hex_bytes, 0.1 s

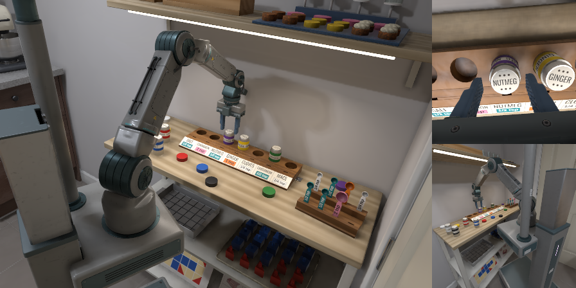R 91 606 1169, 1 100 0, 84 -1 -54, 56. Base. Camera 1544, 3 50 86, 100 -6 0

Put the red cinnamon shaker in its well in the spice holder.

7607757B48018017C9669800800800
